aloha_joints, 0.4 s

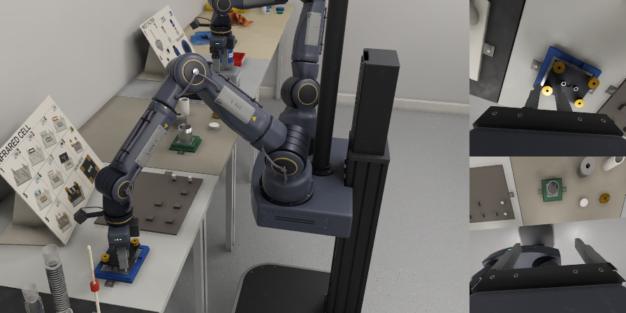R joints -26 -1 -1 105 -18 85 28, 329 -174 314, 0 0 -100, 0 -100 0, 110. L joints -2 47 -60 89 33 52 138, 427 488 46, 0 0 -100, 33 -95 0, 29. Torso joints 481. Base. Camera -25 1389 900, 17 -85 -50, -98 -20 1
[-0.027, 0.824, -1.051, 1.547, 0.575, 0.902, 2.403, 0.26, -0.452, -0.023, -0.013, 1.832, -0.317, 1.491, 0.490, 1.00, 0.481, 0.000, 0.000, 0.000]

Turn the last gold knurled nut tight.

[-0.073, 0.888, -1.163, 1.551, 0.697, 0.948, 2.858, 0.11, -0.452, -0.023, -0.013, 1.832, -0.317, 1.491, 0.490, 1.00, 0.481, 0.000, 0.000, 0.000]
